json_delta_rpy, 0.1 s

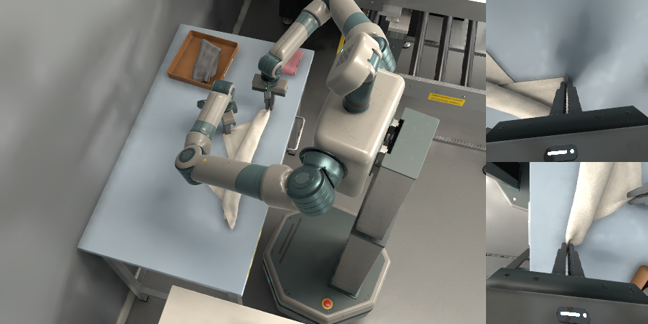R 422 -261 885, 0 0 -100, 99 17 0, 6. L 531 -101 865, 0 1 -100, 68 -73 -1, 5. Base. Camera -71 810 2609, 24 -41 -88, -89 -45 -4

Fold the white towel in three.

{"right": {"grip": 0.05}, "left": {"grip": 0.00}}
